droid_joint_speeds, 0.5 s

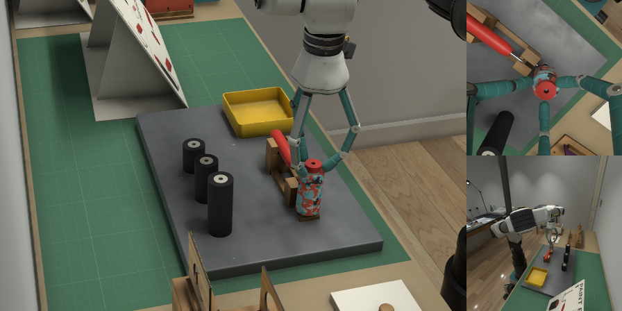R joints 123 27 -104 112 -69 80 162, 403 1 129, 0 1 -100, -14 99 0, 34, tips 0 -23 199, 20 12 199, -20 12 199. Torso joints 268. Camera 825 937 831, -25 -79 -56, -96 28 2

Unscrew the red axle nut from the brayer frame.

[0.00, -0.01, 0.00, 0.01, 0.00, 0.00, 0.01, 0.88, 0.000, 0.016, -0.001, -0.010, -0.006, 0.000, 0.012, -0.009, -0.001, 0.000]
